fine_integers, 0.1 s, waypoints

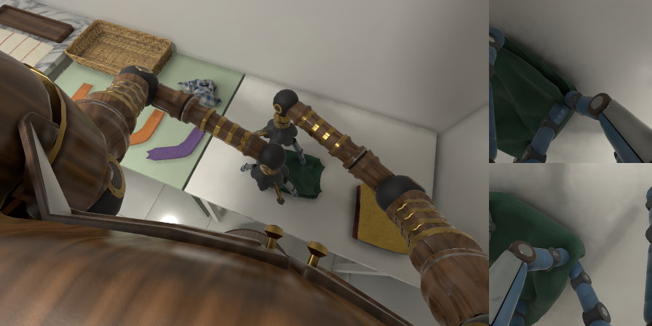R 560 65 41, -9 -5 -99, 99 -11 -9, 0, tips 0 -17 176, 126 0 173, 0 3 179, -121 0 175. L 415 50 41, 10 -3 -99, -99 10 -10, 0, tips 0 3 178, 116 0 177, 1 -16 175, -116 0 176. Base. Camera 93 24 917, 38 15 -91, 37 -93 0
55992,6451,4079,-23174,-20800,1656,25,0,-1702,17604,12580,3,17285,-11,282,17934,-12051,2,17528,41490,4996,4102,-20603,22901,-1367,0,0,328,17839,11594,0,17686,140,-1577,17512,-11617,1,17645,0,0,0

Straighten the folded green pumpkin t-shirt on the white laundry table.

56278,5948,5604,-23271,-20859,1685,0,0,195,16434,12190,3,17436,-13,-3197,15197,-11697,2,17664,41506,4513,5640,-20605,22901,-1364,0,0,-2026,16166,11635,0,17665,43,1128,15739,-11580,1,17649,-1,-54,-2
